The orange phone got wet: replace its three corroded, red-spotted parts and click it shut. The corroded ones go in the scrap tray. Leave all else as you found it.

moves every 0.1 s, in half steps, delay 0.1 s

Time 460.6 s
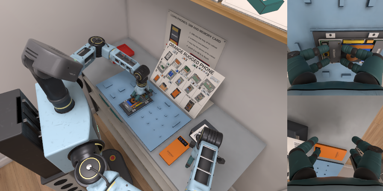C551 R555705318500600500454500411090t519447631i519553631m481553631r481447631e518647252 L495719417500600501420501440024t519520609i519480609m481480609r481520609e430652456

R455522548501414498500
R455522548500414500500i500501500r500499500
R456522547500412500500e515500529
R456522550500412500500e513502530 Le503494500
R454524550502416501500
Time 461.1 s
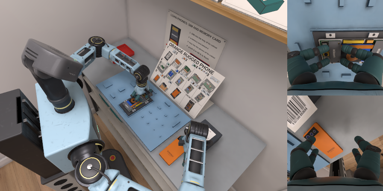C551 R547709328500600499511499401094t519445631i519555631m481555631r481445631e520648257 L495719417500600501420501440024t519520609i519480609m481480609r481520609e430652456

R454530550502420501500 L498498499
R459542544502426501500
R467550535501436498500
R479550521501454498500
R488540511501470498500
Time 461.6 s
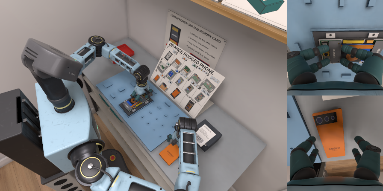C551 R541716335500600499554499416094t519445631i519555631m481555631r481445631e522650262 L495719417500600501420501440024t519520609i519480609m481480609r481520609e431651456

R493526505
hold
hold
hold
hold
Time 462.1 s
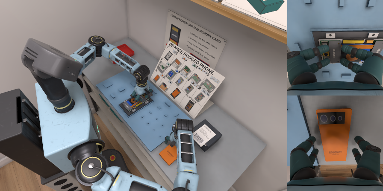C551 R540721337500600500561500421094t519445631i519555631m481555631r481445631e523652263 L495719417500600501420501440024t519520609i519480609m481480609r481520609e431651456

hold
hold
R500500497
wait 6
R498498499
hold
hold
R497512497502498501500
R496526499502496501500
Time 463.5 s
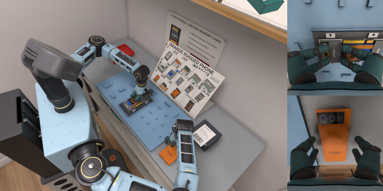C551 R540721336500600500562500421094t519445631i519555631m481555631r481445631e523652263 L495719417500600501420501440024t519520609i519480609m481480609r481520609e431651456

R496532499
R497528500500496500500
R497518500
hold
hold
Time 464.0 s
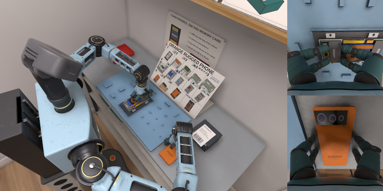C551 R540726336500600500563500423094t519445631i519555631m481555631r481445631e522654264 L495719417500600501420501440024t519520609i519480609m481480609r481520609e431651456

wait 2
Rt500511499i500488499m500488499r500511499
hold
Rt500512495i500488496m500488496r500511496
Rt500511496i500487497m500487497r500513497
Rt500521499i500469497m500469497r500531497
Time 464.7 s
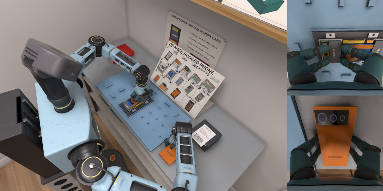C551 R540726336500600500563500423074t519455628i519546629m481546629r481454629e522654264 L495719417500600501420501440024t519520609i519480609m481480609r481520609e431651456

Rt500533497i500450489m500451489r500548489
Rt500535495i500446485m500447485r500551486
Rt500536493i500446483m500446483r500552484
Rt500536492i500445481m500445481r500553482
hold
Ri500444481
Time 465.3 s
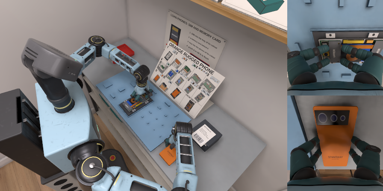C551 R540726336500600500563500423070t519457630i519544630m481544630r481457630e522654264 L495719417500600501420501440024t519520609i519480609m481480609r481520609e431651456

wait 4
R498496499
R498490499
R498484499
R498478499
R497474500
R497474500
hold
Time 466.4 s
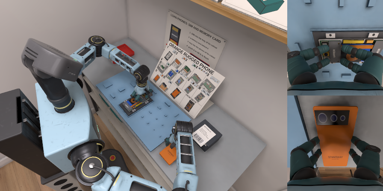C551 R540723336500600500563500423070t519457630i519544630m481544630r481457630e522653263 L495719417500600501420501440024t519520609i519480609m481480609r481520609e431651456

R498490499
hold
hold
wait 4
R496476502 L490484505
R493454508 L481470513
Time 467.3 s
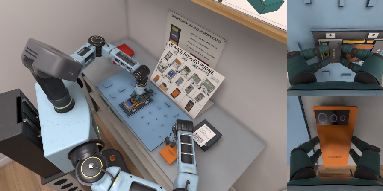C551 R540721336500600500563500423070t519457630i519544630m481544630r481457630e522652263 L495719417500600501420501440024t519520609i519480609m481480609r481520609e431651456

R484442521 L459466531
R470448540e512478535 L437472551
R450464565 L415478569
R433480588 L400482583
R423490603 L391484590499498502500
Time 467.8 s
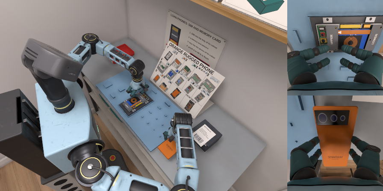C551 R535713343500600500563500423070t519457630i519544630m481544630r481457630e525649270 L485714425501600501420501440023t519520609i519480609m481480609r481520609e415648460

R418496611 L385486594
R415498614500500500500 L384486592
R414498616 L384486592
R412498617 L391486588
R411498616 L397486580
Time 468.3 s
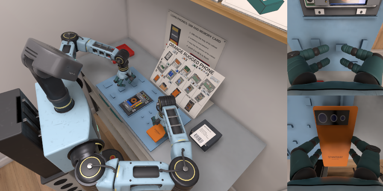C551 R520712365500600499563499422070t519457630i519544630m481544630r481457630e526650293 L464711444501600500421501439023t519520609i519480609m481480609r481520609e386647458

R414498616 L412488569
R415498614 L428492554
R419498607 L450500539502498501500
R424498601 L468508525
R435498586
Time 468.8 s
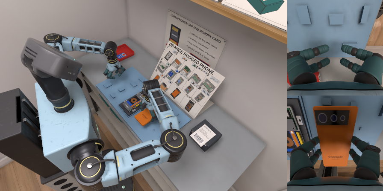C551 R505712386500600498563499422070t519457630i519544630m481544630r481457630e521651312 L450710456501600500421500439023t519520609i519480609m481480609r481520609e374646452

R446500570 L490506505
R463506548501502498500
R476512530
hold
R495506506
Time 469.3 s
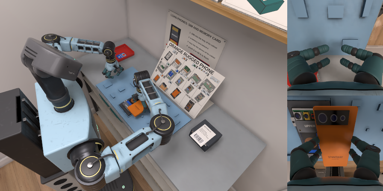C551 R495713400500600498563499422070t519457630i519544630m481544630r481457630e513652326 L448711458500600500421500439023t519520609i519480609m481480609r481520609e372646452

hold
R498500499
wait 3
L500498497
L501498496
R501498496
L500498494
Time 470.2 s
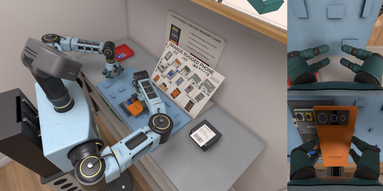C551 R495714401500600499563499422070t519457630i519544630m481544630r481457630e513653327 L448711457500600500421500439023t519520609i519480609m481480609r481520609e372646452

hold
hold
L500498497
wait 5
R485500514
R469502532
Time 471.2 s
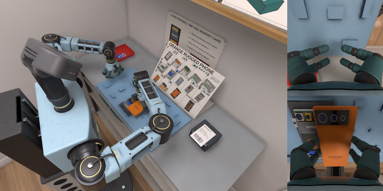C551 R495714401500600499563499422070t519457630i519544630m481544630r481457630e512653327 L448711457500600500421500439023t519520609i519480609m481480609r481520609e372646452

R458504548
R455504554
R459506547
R467508538
R480516523
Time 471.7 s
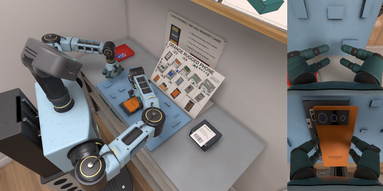C551 R488715410500600498563499422070t519457630i519544630m481544630r481457630e504653337 L448711457500600500421500439023t519520609i519480609m481480609r481520609e372646452

R488522511
R495522503
R497516500501498498500
R498510499
hold
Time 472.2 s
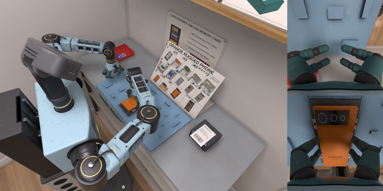C551 R486719413501600499563499422070t519457630i519544630m481544630r481457630e501655338 L448711457500600500421500439023t519520609i519480609m481480609r481520609e372646452

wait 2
R500504497
R500508497
R500512497
R500518497
R500520497
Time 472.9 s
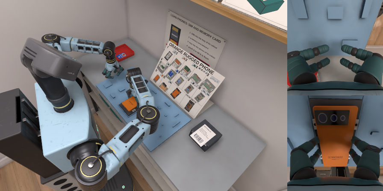C551 R486719413501600499563499422070t519457630i519544630m481544630r481457630e501655338 L448711457500600500421501439023t519520609i519480609m481480609r481520609e372646452

R500524497
hold
hold
hold
R500514497
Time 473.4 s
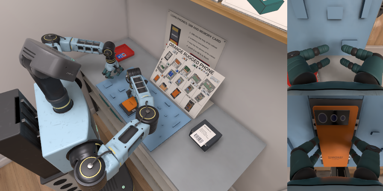C551 R486719413501600499563499422070t519457630i519544630m481544630r481457630e501655339 L448711457500600501421501439023t519520609i519480609m481480609r481520609e373646452

R500504497
R500498497
R500494497
R500492497
hold
hold
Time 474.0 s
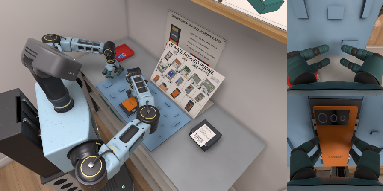C551 R486719413501600499563498422070t519457630i519544631m481544630r481457630e501655338 L448711457500600500421500439023t519520609i519480609m481480609r481520609e372646452

hold
R497496497
R497498497
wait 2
Rt500519498i500470496m500470496r500529496
Rt500499500i500499500m500499500r500499500
Rt500498502i500502501m500502501r500498501
Rt500496502i500504501m500504501r500496501
Rt500490501i500509500m500509500r500490500
R500500497t500490500i500510500m500510500r500490500
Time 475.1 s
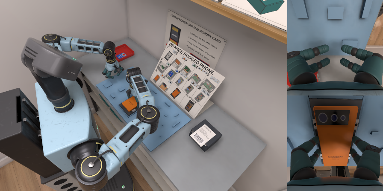C551 R486719413501600499563499422078t519454631i519549631m481548631r481453631e501655339 L448711457500600500421500439023t519520609i519480609m481480609r481520609e372646452

Ri500506500m500507500r500493500
Ri500502500m500502500
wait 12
R498496496
hold
R500494497
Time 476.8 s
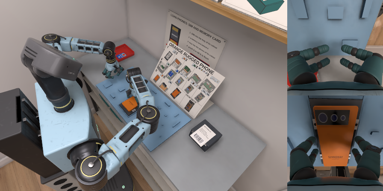C551 R486719413501600499563499422094t519445631i519555631m481555631r481445631e501655338 L448711457500600500421500439023t519520609i519480609m481480609r481520609e372646452

R498492499
R498486499
R497478497
R498472496
R500472497
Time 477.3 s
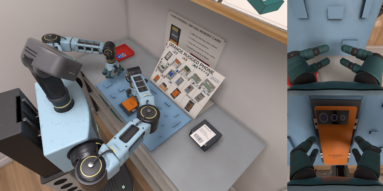C551 R486717413501600499563499422094t519445631i519555631m481555631r481445631e502653338 L448711457500600500421500439023t519520609i519480609m481480609r481520609e372646452

R500476497
hold
hold
hold
hold
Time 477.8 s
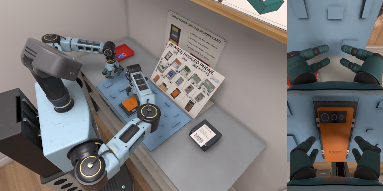C551 R486713413501600499563499422094t519445631i519555631m481555631r481445631e502652338 L448711457500600500421500439023t519520609i519480609m481480609r481520609e372646452

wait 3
R498478496t500489500i500511500m500511500r500489500 L500484497t500508503i500492503m500492503r500509503
R499458492 L500468497t500520515i500478518m500478518r500522518
R501444477 L500456497t500531521i500466522m500466522r500535522
R503442457 L500454497t500536517i500464518m500463518r500536518e496504499
R506444433 L498460496e497504500
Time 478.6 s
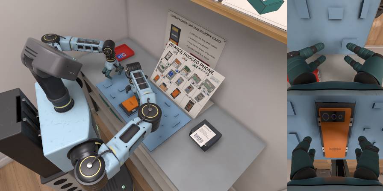C551 R486708412501600499563499422111t519434631i519565631m481565631r481435631e503650337 L448708457500600500421501439059t519538624i519463624m481463624r481537624e372645452

R509446412 L498468499i500484501m500484501r500516501e500504500
R509450402 Lt500506500e500502500
R509454402 L498488499
R509460412 Li500498500
R507466426
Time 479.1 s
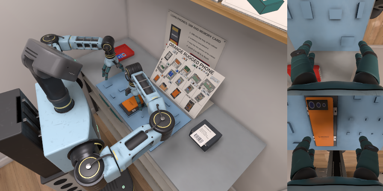C551 R487698397501600500563499422111t519434631i519566631m481566631r481434631e514646325 L448702457500600500421500439111t519566631i519435631m481435632r481565631e372646451

R503476442
R503482457
R503488473
hold
R499498492
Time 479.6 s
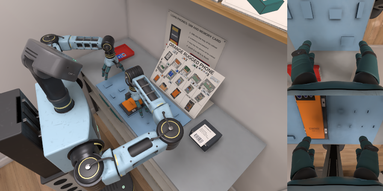C551 R488693386501600500563499422111t519434631i519566631m481566631r481434631e519644317 L448702457500600500421500439111t519566631i519434631m481434632r481566631e372646451

hold
hold
hold
hold
hold
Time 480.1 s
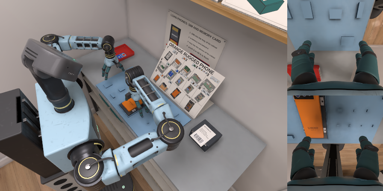C551 R488693385501600499563499422111t519434631i519566631m481566631r481434631e520644317 L448702457500600500421500439111t519566631i519434631m481434632r481566631e372646451

hold
hold
hold
hold
hold
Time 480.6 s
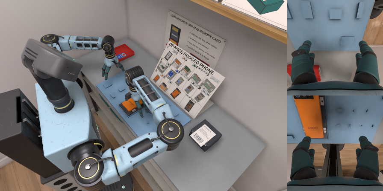C551 R488693385501600499563499422111t519434631i519566631m481566631r481434631e519644317 L448702457500600500421500439111t519566631i519434631m481434632r481566631e372646451

done
